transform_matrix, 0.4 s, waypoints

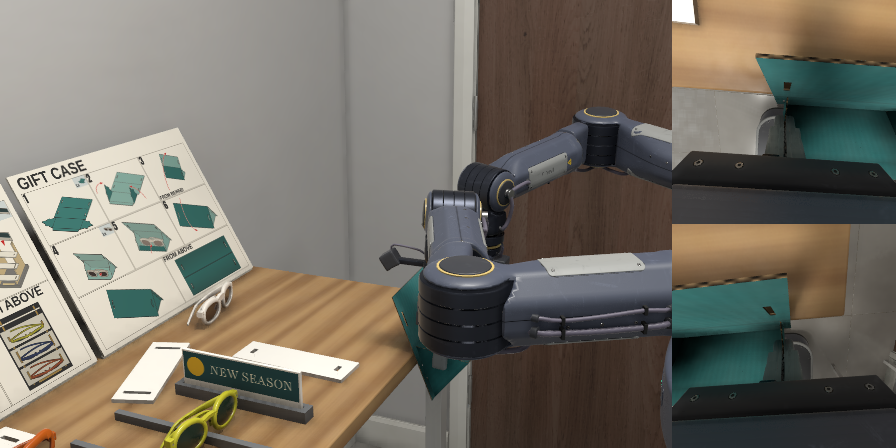R 485 -65 -7, 7 0 -100, 3 -100 0, 1. L 479 100 -7, 6 -1 -100, 2 -100 1, 1. Base. Camera 66 1180 554, 45 -84 -29, -88 -47 -3
right matrix: 0.997 0.030 0.067 0.485 0.030 -1.000 -0.003 -0.065 0.067 0.005 -0.998 -0.007; gripper: 0.001
left matrix: 0.998 0.020 0.064 0.479 0.021 -1.000 -0.005 0.100 0.064 0.006 -0.998 -0.007; gripper: 0.001
base: 0.000 0.000 0.000

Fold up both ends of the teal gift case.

right matrix: 0.990 0.029 0.136 0.483 0.028 -1.000 0.006 -0.067 0.136 -0.002 -0.991 0.006; gripper: 0.000
left matrix: 0.991 0.028 0.133 0.475 0.028 -1.000 0.006 0.099 0.133 -0.002 -0.991 0.008; gripper: 0.000
